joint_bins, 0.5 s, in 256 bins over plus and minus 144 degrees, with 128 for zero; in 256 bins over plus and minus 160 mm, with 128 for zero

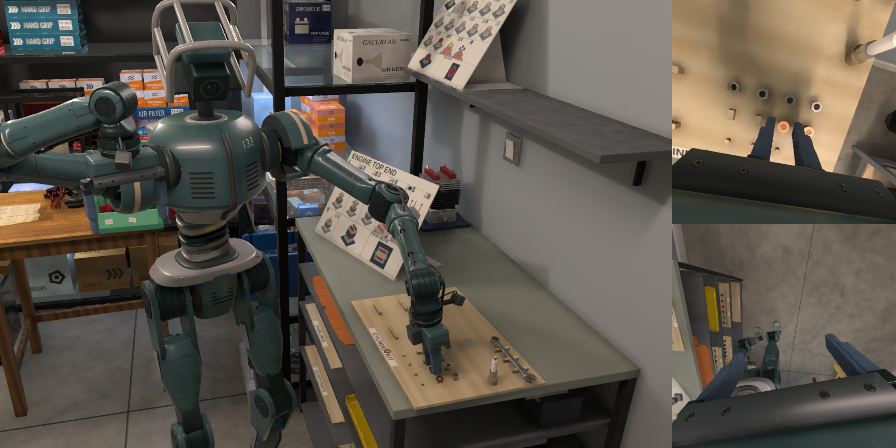R joints 136 63 -102 108 -60 111 -131, 360 -298 418, 0 0 -100, 0 -100 0, 110. L joints 70 23 -83 51 65 -80 102, 606 248 30, 6 17 -98, 95 -31 1, 25. Torso joints 484. Base. Camera 1387 -571 842, -75 53 -40, 57 82 1

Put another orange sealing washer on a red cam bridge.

128 128 128 128 128 128 128 255 128 128 128 127 128 128 128 25 128 128 128 128
